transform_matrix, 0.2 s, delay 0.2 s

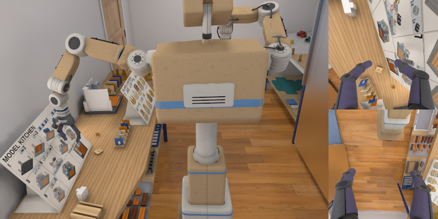R 391 -120 398, 0 0 -100, 0 100 0, 126, tips 0 -74 146, 0 74 147. L 17 683 200, 0 0 -100, 22 98 0, 53, tips 0 35 146, 0 -34 147. Base. Camera -1047 67 959, 87 10 -49, 8 -99 -7
right matrix: -1.000 0.001 -0.001 0.391 0.001 1.000 -0.002 -0.120 0.001 -0.002 -1.000 0.398; gripper: 0.126; thumb: 0.000 -0.074 0.146; index: 0.000 0.074 0.147
left matrix: -0.976 0.217 -0.001 0.017 0.217 0.976 0.001 0.683 0.001 0.000 -1.000 0.200; gripper: 0.053; thumb: 0.000 0.035 0.146; index: 0.000 -0.034 0.147
base: 0.000 0.000 0.000

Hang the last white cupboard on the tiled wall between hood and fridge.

right matrix: -1.000 0.000 -0.001 0.390 0.000 1.000 -0.003 -0.119 0.001 -0.003 -1.000 0.399
left matrix: -0.976 0.216 -0.002 0.016 0.216 0.976 0.000 0.683 0.002 -0.001 -1.000 0.200; index: 0.000 -0.035 0.147
base: -0.033 -0.006 0.000
